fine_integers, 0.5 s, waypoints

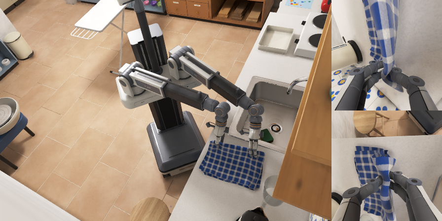R 628 179 1001, 24 -20 -95, -72 62 -31, 0, tips 0 -14 144, 12 3 146, -12 4 146. L 754 330 994, 61 -30 -73, -50 57 -65, 0, tips 0 6 145, 12 -7 145, -12 -6 147. Camera 1329 -107 2336, -62 4 -78, 28 94 -17
62807,17917,100142,-12338,27074,-4292,17,0,-1371,14439,1151,320,14551,-1152,392,14597,75437,33005,99368,-10096,23461,-7665,0,0,575,14499,1151,-679,14544,-1151,-585,14685

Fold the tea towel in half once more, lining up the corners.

60295,20763,96244,-11469,27135,-4665,17,0,1326,12933,1151,-1730,13420,-1152,-1759,13373,73804,35033,96045,-9508,23745,-7795,43,0,-2289,12631,1151,1428,13436,-1151,1800,13307
